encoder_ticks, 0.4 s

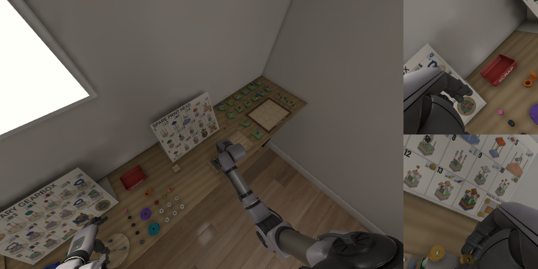R joints 3 3 93 -3 -59 11, 501 -309 105, 0 -1 -100, 99 -16 0, 10, tips 14 34 124, 22 59 126, 5 59 125, -12 42 56, -28 40 51. L joints -19 19 133 11 -76 13, 369 320 220, 0 0 -100, -100 0 0, 96, tips 15 12 123, 26 -105 124, 5 -106 125, -16 -106 122, -40 -102 103. Torso joints 711. Base. Head -28 58. Camera 221 -32 910, 47 -25 -85, -47 -88 0
2077,2087,3108,2010,1377,2168,10,14,34,124,22,59,126,5,59,125,-12,42,56,-28,40,51,1832,2266,3565,2172,1182,2201,96,15,12,123,26,-105,124,5,-106,125,-16,-106,122,-40,-102,103,711,0,0,2048,1730,2708

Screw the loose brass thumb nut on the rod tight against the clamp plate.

2078,2116,3120,2105,1368,2062,10,14,33,124,22,59,126,5,59,125,-12,42,56,-27,40,51,1832,2265,3565,2172,1182,2200,96,15,12,123,26,-105,124,5,-106,125,-16,-106,122,-40,-102,103,711,0,0,2048,1730,2708
